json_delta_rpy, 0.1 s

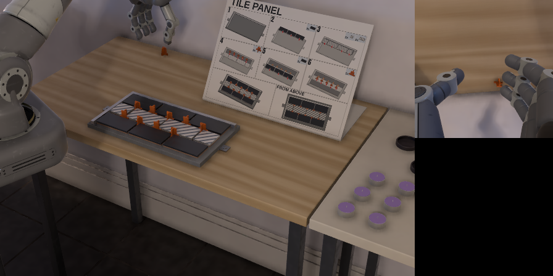R 661 367 123, -1 3 -100, -24 97 3, 64, tips 0 -45 176, 30 42 178, 0 42 178, -30 42 178. Base. Camera -239 -1129 906, 49 67 -56, 80 -60 -2

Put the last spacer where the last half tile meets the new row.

{"arm": {"position": {"x": 3.6, "y": 4.7, "z": 1.3}, "rotation": {"roll": 2.1, "pitch": 0.1, "yaw": -8.1}, "grip": 0.27, "thumb": {"thumb_x": 0.0, "thumb_y": 3.0, "thumb_z": 0.0}, "index": {"index_x": 0.0, "index_y": -3.2, "index_z": 0.0}, "middle": {"middle_x": 0.0, "middle_y": -3.2, "middle_z": 0.0}, "ring": {"ring_x": 0.0, "ring_y": -3.2, "ring_z": 0.0}}}
